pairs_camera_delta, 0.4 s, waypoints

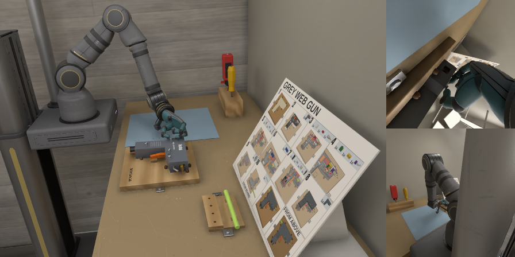R -70 32 1077, -22 63 -74, 97 8 -22, 8, tips 15 25 91, 15 54 92, 6 37 62. Base. Camera 535, -6 -91 -42

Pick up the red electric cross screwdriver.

position x=+1 y=-39 z=+2 rotation rx=+24.2 ry=+2.0 rz=-6.1 grip=+1 thumb thumb_x=+0 thumb_y=+0 thumb_z=+0 index index_x=+0 index_y=+0 index_z=+0 middle middle_x=+0 middle_y=+0 middle_z=+0 | base forward=+0 left=+0 turn_left=+0.0
